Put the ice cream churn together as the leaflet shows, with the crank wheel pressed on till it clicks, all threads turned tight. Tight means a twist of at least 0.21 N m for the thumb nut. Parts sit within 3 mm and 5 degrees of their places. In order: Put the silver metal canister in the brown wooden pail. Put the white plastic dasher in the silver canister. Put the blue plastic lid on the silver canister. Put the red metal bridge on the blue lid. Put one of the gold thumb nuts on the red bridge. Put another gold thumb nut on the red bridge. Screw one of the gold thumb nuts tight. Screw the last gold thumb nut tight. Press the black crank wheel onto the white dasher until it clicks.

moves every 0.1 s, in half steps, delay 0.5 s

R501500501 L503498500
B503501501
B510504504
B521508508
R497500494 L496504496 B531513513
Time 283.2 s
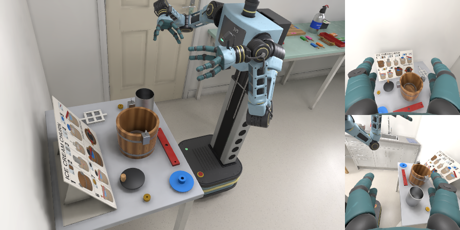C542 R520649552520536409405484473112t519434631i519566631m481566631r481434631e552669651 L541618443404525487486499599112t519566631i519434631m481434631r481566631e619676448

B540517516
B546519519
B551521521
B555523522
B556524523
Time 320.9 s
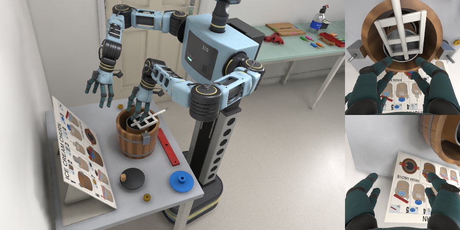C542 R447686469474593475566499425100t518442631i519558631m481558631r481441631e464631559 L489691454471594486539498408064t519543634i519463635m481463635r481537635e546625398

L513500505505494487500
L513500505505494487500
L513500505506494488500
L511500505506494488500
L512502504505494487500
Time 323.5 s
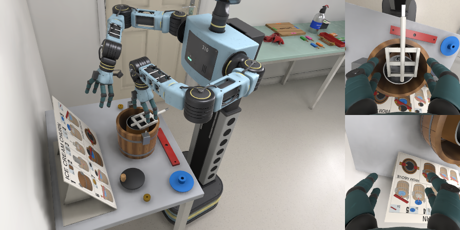C542 R447686469474593475566499425100t518442631i519558631m481558631r481441631e464631559 L499692458512599499555493417097t519557631i519444632m481443631r481557631e542630401

L507526500e502508499
L504522499e502506499
L504516499e500502500
L503510500
L503506500
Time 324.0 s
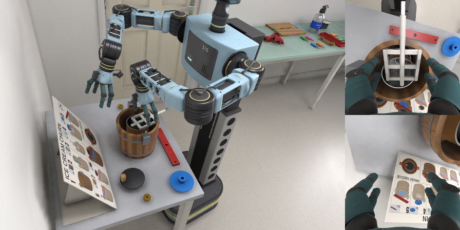C542 R447686469474593475566499425100t518442631i519558631m481558631r481441631e464631559 L500696458513599499555493417097t519557631i519444632m481443631r481557631e543632401

hold
hold
hold
hold
Rt500506500i500495500m500494500r500505500 Lt500495500i500504500m500504500r500496500
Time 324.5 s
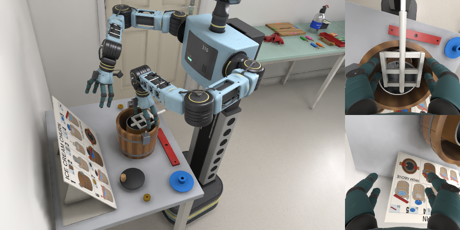C542 R447686469474593475566499425100t518442631i519558631m481558631r481441631e464631559 L501701458513599500555493417097t519557631i519444632m481443631r481557631e543634401

Rt500512500i500489500m500488500r500511500
Rt500512500i500489500r500511500 Lt500495500m500504500r500496500
Rt500512500i500489500m500489500r500511500 Lt500495500i500503500m500505500r500496500
Rt500512500i500489500m500489500r500511500 L504500499t500495500i500504500m500505500r500496500
Rt500512500i500489500m500488500r500511500 Lt500495500m500505500r500496500
Rt500512500i500489500m500489500r500511500 Lt500500501i500499500m500505500r500496500
Rt500505500i500489500m500488500r500511500 Lt500501500m500501500r500496500
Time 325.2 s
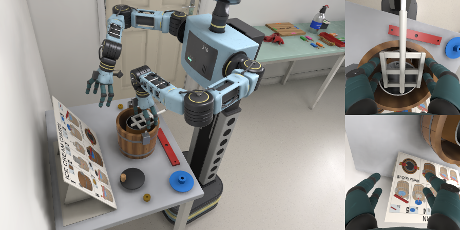C542 R447686469474593475566499425086t518450631i519552631m481551631r481448632e464631559 L500701459513599500555493417090t519553631i519446632m481445631r481554631e543634401

Rt500505500i500495500m500495500r500510500 Lt500493501i500509501m500509502r500492501
Ri500495500m500495500r500505500 Lt500481499i500527500m500527500r500475499
Rt500503499i500495499m500495499r500504499 Lt500471497i500543495m500544495r500459494
Rt500511497i500482496m500482496r500516496 Lt500469495i500547492m500548491r500455491
Rt501500500i500498500m500499500r500501500 Lt500470496
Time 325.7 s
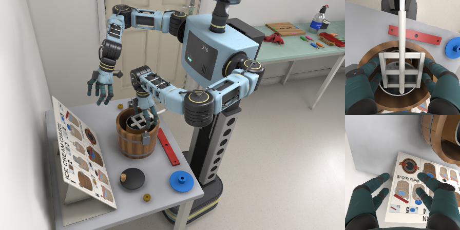C542 R447686469474593475566499425053t518468631i519537631m481536631r481463632e464631559 L501701458513599500555493417086t519550631i519447631m481448631r481550631e543634401

Rt500497501 Lt500471496m500548491
Lm500547492
hold
R503498500
R505492504499508498500
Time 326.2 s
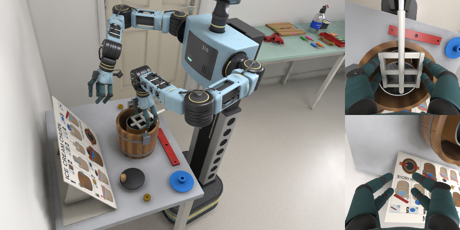C542 R447686469474593475566499425032t518476630i519524630m481523630r481476630e464631559 L501701459513599500555493417081t519546631i519449632m481449631r481546631e543634401

R507482507497518492500
R511464516494536487500
R516446523491552480500 L503498500
R520430532489570474500 L503488500
R522418538488582469500 L500476500501498502500
R525410543490590468500e504470517 L492458503507492503500
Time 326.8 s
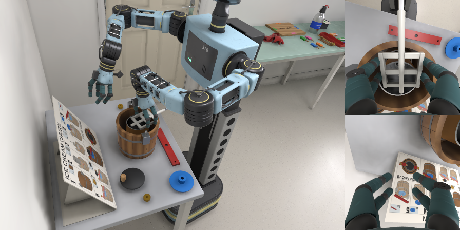C542 R447686469474593475565498424042t518471631i519529631m481529631r481471631e464631559 L501701459513599500555493417081t519546631i519449632m481449631r481546631e543634401

R527408545491594467500e505466514 L481444508517480503500
R527408542493596469500e505466514 L465440517532464504500
R527408542495598469500e505464511 L448446524544450503500
R525408543497598471500 L436450528554440501500
R525406543498598472500 L432454528560436495500
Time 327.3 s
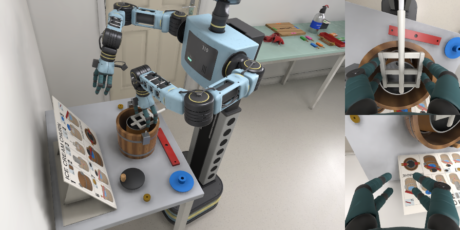C542 R450675474478595478531485406042t518471631i519529631m481529631r481471631e464629563 L501700459513599500556493417081t519546631i519449632m481449631r481547631e543633401

R525408543500598473500 L430456529564436490500
R525408543502598474500 L430458532566438486500
R526414540503594476500 L430460532567440480500
R525424539505588479500e511458505 L431460534568444475500
R523442533505576482500e514456510 L436462530565452471500
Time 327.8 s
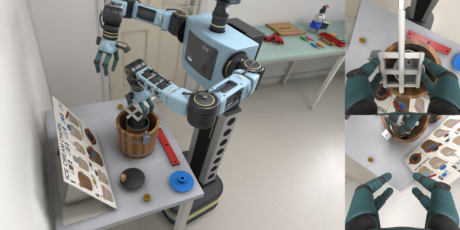C542 R455656484487598484461480410042t518471631i519529631m481529631r481471631e466621566 L492689463508596525575511435081t519546631i519449632m481449631r481547631e546633398

R518462526505562487500 L442466529561458472500
R514484520503546490500 L451472524550468474500
R510502510503532493500 L461478520541476478500
R506514505 L473484514530484484500
R506516501 L482490510520490491500
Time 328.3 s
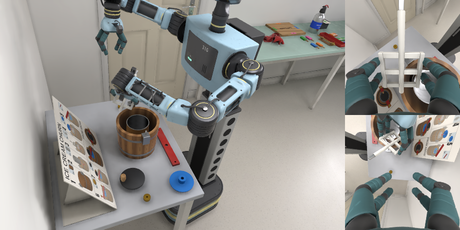C542 R460638492496599490410492456042t518471631i519529631m481529631r481471631e467614568 L477680471497574567596520482081t519546631i519449632m481449631r481547631e547643399

R504512499 L493492505511494495500e495500506
L500496503
L503498500
hold
hold
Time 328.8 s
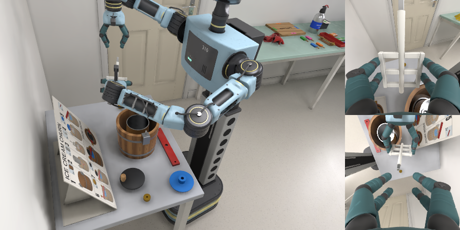C542 R463635496501600493401500488042t518471631i519529631m481529631r481471631e469611570 L466673476491548587600503508081t519546631i519449632m481449631r481547631e545650404

hold
hold
R504498499
hold
hold
R503504498t500505500i500495500m500495500r500506500
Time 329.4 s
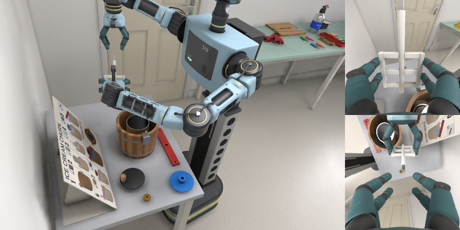C542 R463637496501600493401500489042t518471631i519529631m481529631r481471631e469611570 L465673477490544589599500511081t519546631i519449632m481449631r481547631e544650405

R502510496
R501522494503500500500t500505500i500495500m500495500r500506500
R500530493t500505500i500495500m500495500r500506500
R500536493t500505500i500495500m500495500r500506500
R501536494t500505500i500495500m500495500r500506500
R503532498t500505500i500495500m500495500r500506500
R503530498t500505500i500495500m500495500r500506500
R503522498t500505500i500495500m500495500r500506500
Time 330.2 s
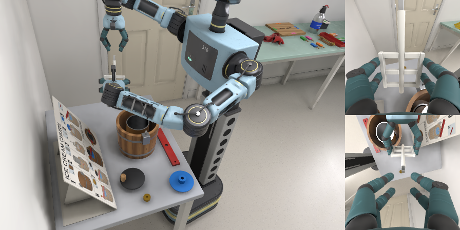C542 R463639496501600494401500489032t518476631i519524631m481524631r481477631e469612570 L465673477490544589599500511081t519546631i519449632m481449631r481547631e544650405

R504516499t500505500i500495500m500495500r500506500
R504508499t500505500i500495500m500495500r500506500
Rt500505500i500495500m500495500r500506500
Rt500505500i500495500m500495500r500506500
Rt500505500i500495500m500495500
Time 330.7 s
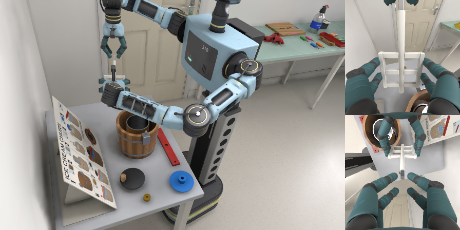C542 R462646495501600494401500489017t518484631i519517631m481517631r481485631e468614570 L465673477490544589599500511081t519546631i519449632m481449631r481547631e544650405

Rt500500499i500500499m500495500
Ri500500499m500495500
Rt500513494i500481491m500484492r500517491
Rt500524487i500466479m500470479r500532477
Rt500531481i500458467m500461466r500541464
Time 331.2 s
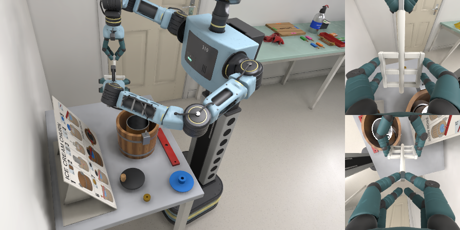C542 R462648495501600494401500489005t518490632i519511632m481510631r481494632e468615571 L465673477490544589599500511081t519546631i519449632m481449631r481546631e544650405

Rt500529481
Rm500463468
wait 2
Lt500485500i500525500m500525500r500478499
Lt500501500i500501500m500499500r500501500
Lt500502500i500498500m500498500r500502500
Lt500504500i500496500m500496500r500504500
Lt500511500i500491500m500491500r500509500
Lt500512500i500490500m500491500r500510500
Lt500507500i500496500m500497500r500507500
Lt500501500i500502500m500502500
